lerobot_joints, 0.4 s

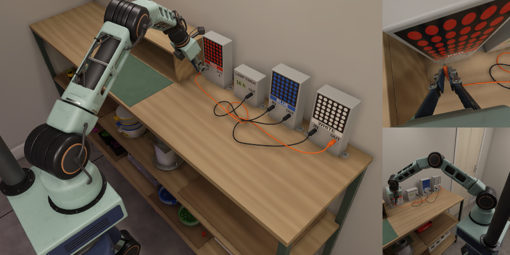R joints -19 58 17 68 -41 39 54, 701 299 77, 42 0 -91, 1 -100 0, 12. Torso joints 413. Base. Camera -42 -630 876, 42 59 -69, 76 -64 -8
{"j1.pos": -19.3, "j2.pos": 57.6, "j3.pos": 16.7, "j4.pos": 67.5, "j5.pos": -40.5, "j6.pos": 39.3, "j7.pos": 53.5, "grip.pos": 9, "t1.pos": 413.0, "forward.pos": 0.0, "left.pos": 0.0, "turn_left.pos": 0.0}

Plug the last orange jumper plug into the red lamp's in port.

{"j1.pos": -19.1, "j2.pos": 59.6, "j3.pos": 17.0, "j4.pos": 63.5, "j5.pos": -40.2, "j6.pos": 40.9, "j7.pos": 51.7, "grip.pos": 0, "t1.pos": 413.0, "forward.pos": 0.2, "left.pos": 0.0, "turn_left.pos": 0.0}
